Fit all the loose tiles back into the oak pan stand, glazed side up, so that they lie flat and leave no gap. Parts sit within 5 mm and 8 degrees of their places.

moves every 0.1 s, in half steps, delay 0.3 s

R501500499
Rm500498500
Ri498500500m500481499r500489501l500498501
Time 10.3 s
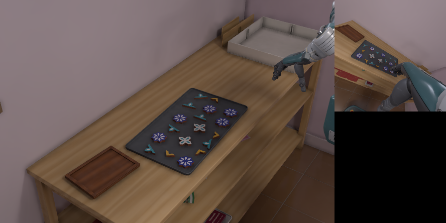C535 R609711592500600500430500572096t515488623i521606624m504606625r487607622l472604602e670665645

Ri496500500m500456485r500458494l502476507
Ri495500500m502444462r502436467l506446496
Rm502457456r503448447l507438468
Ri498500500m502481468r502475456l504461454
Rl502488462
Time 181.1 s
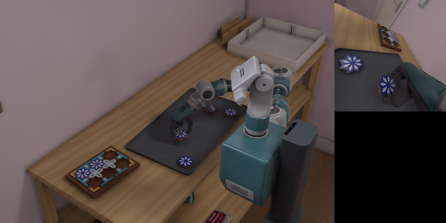C535 R509800628499600500402499482034t515513624i515580625m506545562r490543556l478542551e609746652

R400498425501522501500e366514487
R401498423501524501500e364512474
R401498423501524501500
R401498423500522500500
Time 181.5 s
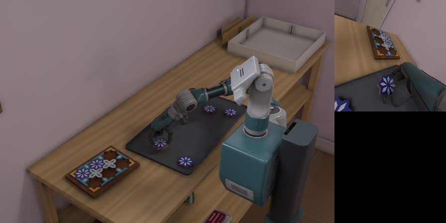C535 R487800612499600500400499498034t515513624i515580625m506545562r490543556l478542551e581749652

R401498423500522500500
R403500425501524501500e381502429
R404502426501522501500
R418506437501518501500
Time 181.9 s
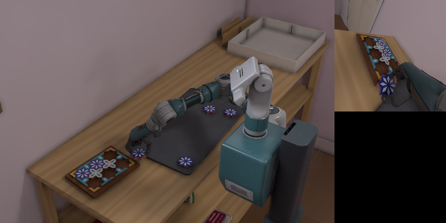C535 R468800598499600501401499513034t515513624i515580625m506545562r490543556l478542551e559751645

R438512452501516501500
R462514470
R480512483500504500500
R493508493499502501500
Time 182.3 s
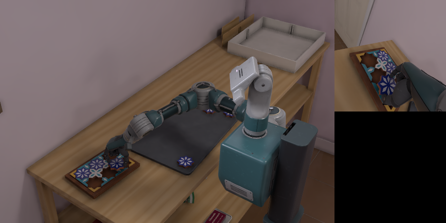C535 R446801582499600501405499530034t515513624i515580625m506545562r490543556l478542551e533753627

hold
hold
hold
hold
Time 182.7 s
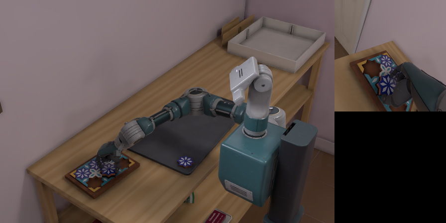C535 R441803579499600501406498533034t515513624i515580625m506545562r490543556l478542551e530754624

hold
R501500499
hold
hold
R501498499
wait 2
R501502499503502500500
R500506497
R500508497
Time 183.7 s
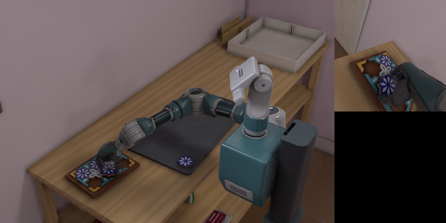C535 R441803580498600501406498533034t515513624i515580625m506545562r490543556l478542551e530754624

R500506497
R501504499
hold
hold
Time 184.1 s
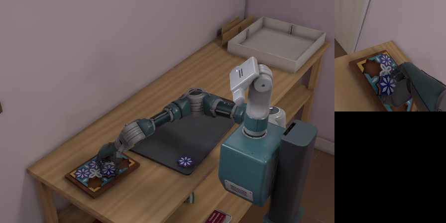C535 R441805580498600502406498534034t515513624i515580625m506545562r490543556l478542551e530755623

hold
Rt500506500i501494500
Rt499500500i500499500
Rt500499500i500501500
Rt500498500i500502500
Ri500502500
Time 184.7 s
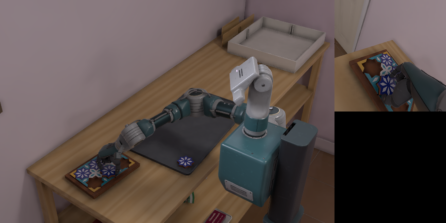C535 R441805580498600502406498534034t515513625i515580626m506545562r490543556l478542551e530755623

Rt500497500i500503500
Rt500494500i500506500m500499504r500498504l500499503
Rm500498507r500499503
Rm500499509r500498507l501498506
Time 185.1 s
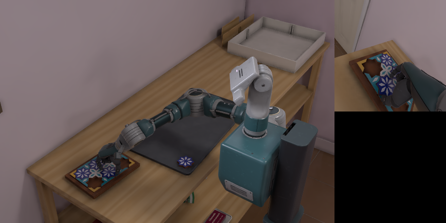C535 R441805580498600502406498534037t515511625i515582626m506545562r490543556l478542551e530755623

Rm500500507r500500504l500499503
Rm500500505r500500504l500500503
Rm500500503r500500502l500500502
Rr500500502
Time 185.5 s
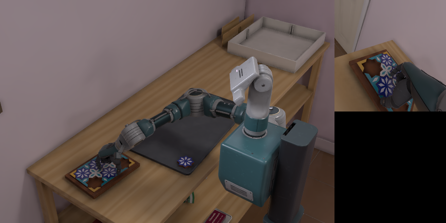C535 R441805580498600502406498534045t515505625i515588626m506543570r490541561l478540555e530755623

hold
Rr500500501l501500501
R501492499r500499501
R503478500
R517472514500502500500r500499501l500499501e513482518
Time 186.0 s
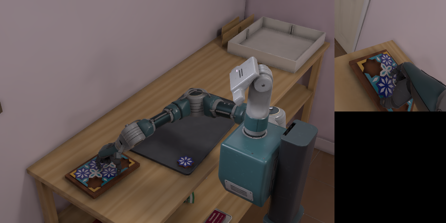C535 R441805580498600502406498534045t515505625i515588626m506543574r490541564l478540558e530755623

R538476538500504500500e534484540
R561486564500508500500e554488557
R577492581500510500500
R586496589500512500500
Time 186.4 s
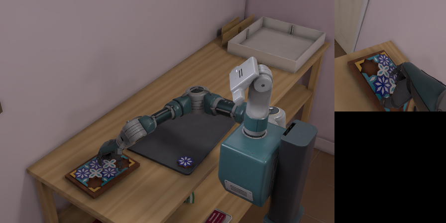C535 R445801584498600502406498535045t515505625i515588626m506543574r490540566l479539559e533752628

R590500591499512499500
R590500591499512499500e606496558
R589500592501512499500e604490548
R587500591501512499500e609490541
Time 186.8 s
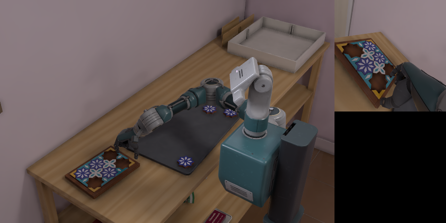C535 R463800602498600502410497543045t515505625i515588626m506543574r490540566l478539560e552752642

R587500591499512499500e614494533
R587498591500512500500e617490525
R589500592501512499500
R589500592501512499500
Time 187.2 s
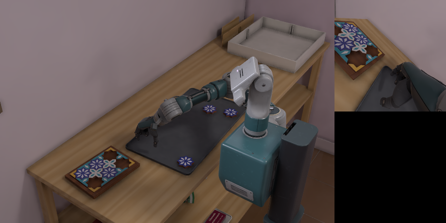C535 R480800620498600502414497550045t515505625i515588626m506543574r490540566l478539560e570751650

R587500591500512500500
R587500591500512500500
R587498591499512499500
R589498592499512499500
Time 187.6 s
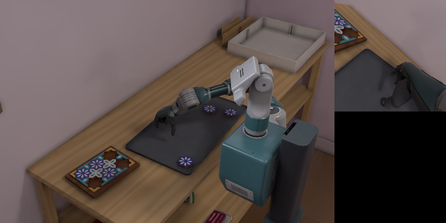C535 R502800643498600502419497559045t515505625i515588626m506543574r490540566l478539560e602748653

R589498592501512499500
R589498592503512500500
R587500591500512500500
R587500591500514500500
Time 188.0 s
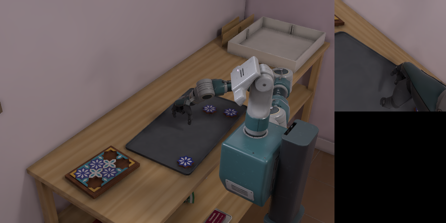C535 R519800660499600501424498565045t515505625i515588626m506543574r490540566l478539560e619746649

R589502592500514500500
R580506584500510500500
R563514567500508500500
R544520544501506499500
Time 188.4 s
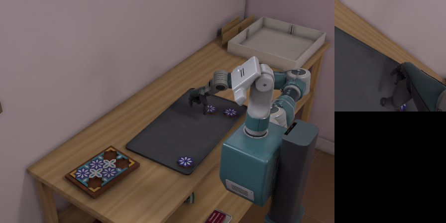C535 R541800683499600502431498573045t515505625i515588626m506543574r490540566l478539560e638742641

R525520523503504500500
R511514509
hold
R500500497
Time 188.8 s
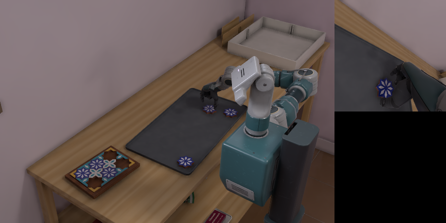C535 R551803693499600502434498575045t515505625i515588626m506543574r490540566l478539560e641741639

hold
hold
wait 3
R499498496
hold
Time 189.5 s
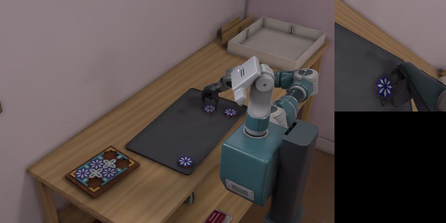C535 R552805694499600502435498576045t515505625i515588626m506543574r490540566l478539560e642741638

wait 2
R503512497499502499500
R503526497
R503524497500502500500
R501514499
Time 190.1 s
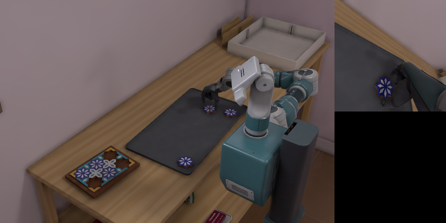C535 R552805694499600502435498576045t515505625i515588626m506543574r490540566l478539560e641741639

R500506497
hold
hold
hold
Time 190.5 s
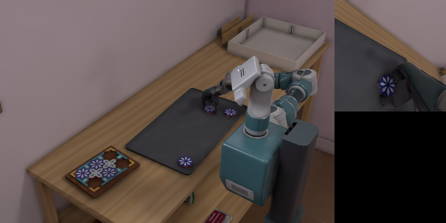C535 R553809694500600502436498577045t515505625i515588626m506543574r490540566l478539560e641741639

Rt500504500i500496500
R500496497
Rt500504500
Rt500504500i500496500
Ri500496500
Rt500503500i500496500
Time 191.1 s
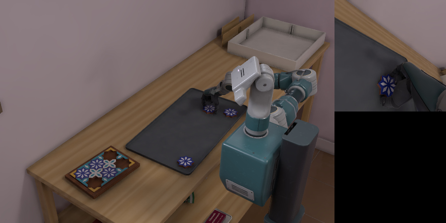C535 R552810694500600502436498577041t515508625i515585626m506543574r490540566l478539560e641742639

Rt500503500i500496500
Rt500503500i501500500
Rt501501500i501498500
Rt501506499i501493499m500500499r500500499l500501499
Rt501510499i501488499m500500497r500500497l501500497
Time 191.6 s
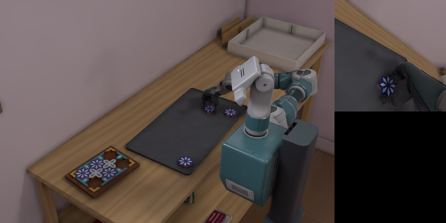C535 R552810694500600502436498577036t515511625i515581626m506543574r490540566l478539560e641742639

Rt500511499l501501497
R501490496t500512499i500487499m500500497r500500497
R501476496t500513499m500500497r500500497l501501497
R489462489500498500500i501488498m500500497
R468454470500496500500m500500497r500500497l500500498
